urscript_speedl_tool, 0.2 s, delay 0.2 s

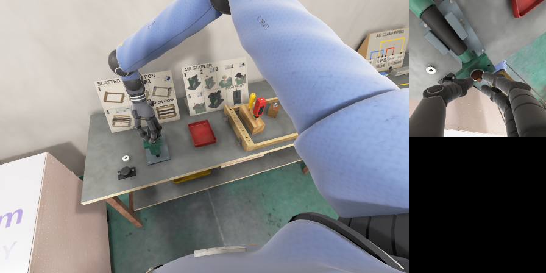R -258 671 533, 11 92 -37, 91 -24 -33, 15, tips 0 -20 176, 15 18 178, -15 17 178. Base. Head -17 51. Camera 851, 0 78 63, 100 0 0

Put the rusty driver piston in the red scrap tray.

speedl(in_tool([0.000, 0.000, 0.000, 0.00, 0.00, 0.00]), a=5)
rq_move(251)
set_thumb([0.000, 0.006, 0.000])
set_index([0.000, -0.014, 0.000])
set_middle([0.000, -0.014, 0.000])
set_base([0.000, 0.000, 0.00])
set_head([0.00, 0.00])
